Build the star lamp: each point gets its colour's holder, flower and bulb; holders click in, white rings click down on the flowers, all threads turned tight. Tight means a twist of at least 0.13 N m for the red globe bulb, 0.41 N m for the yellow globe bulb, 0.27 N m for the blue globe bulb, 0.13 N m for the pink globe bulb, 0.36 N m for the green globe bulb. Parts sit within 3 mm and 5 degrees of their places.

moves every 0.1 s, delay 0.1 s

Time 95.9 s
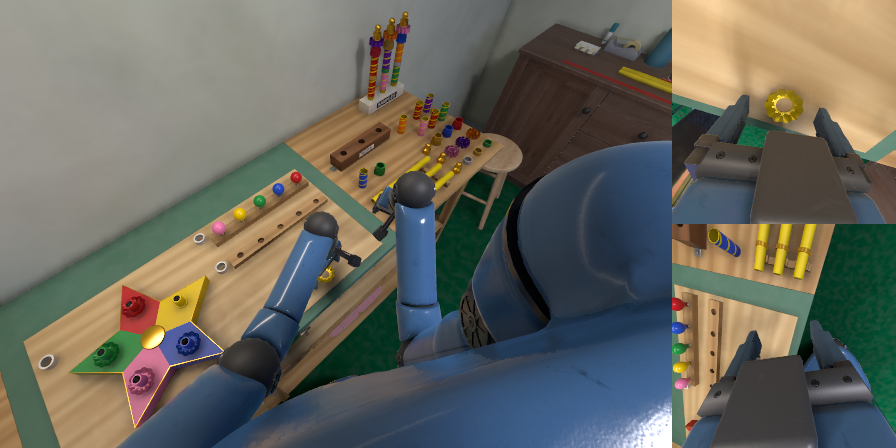C557 R536672366498591540590519461072e541660273 L492710341500600500558500581094e465640266

L500509500500500500460
L500506500500500500460
hold
hold
hold
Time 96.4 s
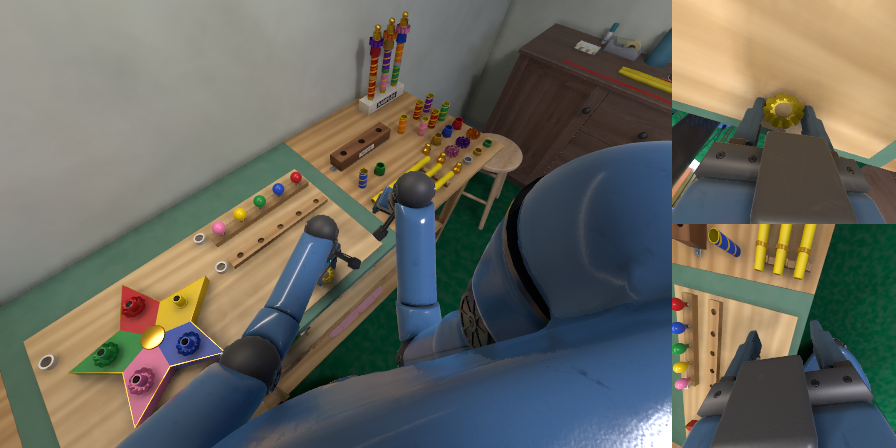C557 R536672366498591540590519461072e541660273 L492712341500600500558500581055e466640267

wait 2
L497492499
L492483498
L482478495
L471476493
L459478490
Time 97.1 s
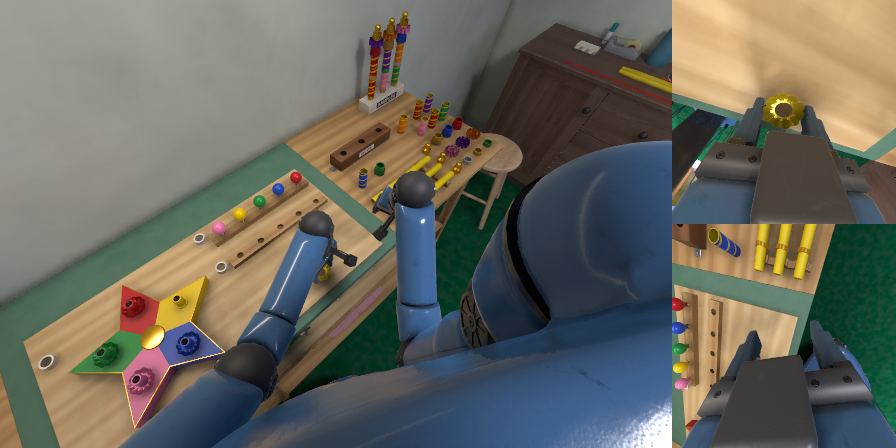C557 R536672366498591540590520461072e541660273 L486704339500600500558500581055e461644262

L451480487
L446483485
L444486485
L444489485
L443491486
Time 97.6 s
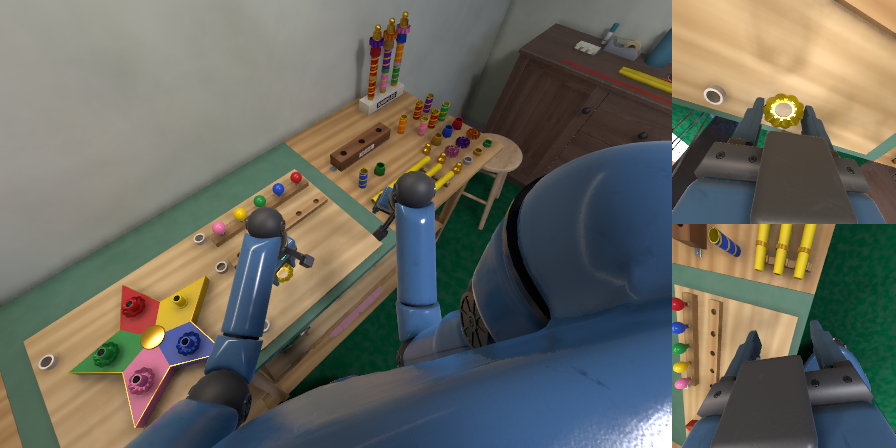C557 R536672366498591540590520461072e541660273 L458693332501600501558499581055e449651253

L443493486
L443495485
L443497485
L443498485
L443499485
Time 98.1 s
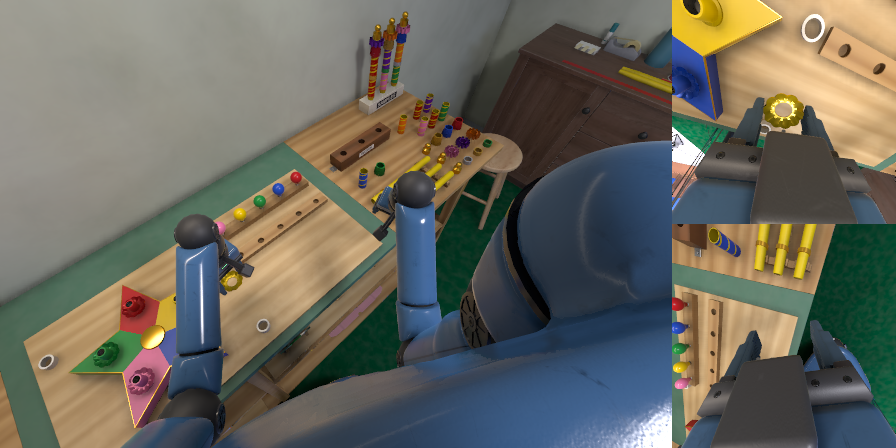C557 R536672366498591540590520461072e541660273 L427690324501600500558499581055e439653248

L444501486
L451503488
L461506490
L473509493
L484510496
